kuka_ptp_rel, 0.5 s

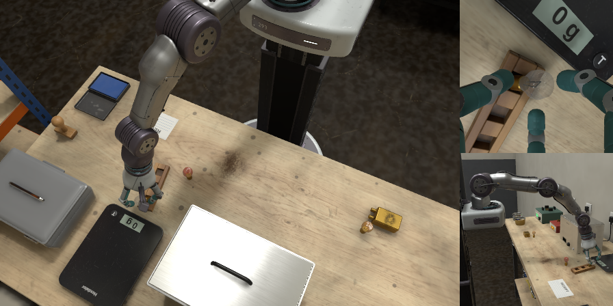R joints 17 86 54 23 62, 568 -155 52, 27 -8 -96, 18 -97 14, 38, tips 0 -27 122, 22 13 122, -22 13 122. Torso joints 884. Camera 731 205 875, -40 -23 -89, -45 89 -3

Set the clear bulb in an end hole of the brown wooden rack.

PTP_REL {A1 0.06, A2 3.98, A3 -6.35, A4 2.37, A5 -0.06}
GRIP(39.6)
SET_thumb({thumb_x 0.0, thumb_y 0.2, thumb_z 1.0})
SET_index({index_x 2.7, index_y 1.7, index_z 1.1})
SET_middle({middle_x -1.9, middle_y 0.5, middle_z 1.3})
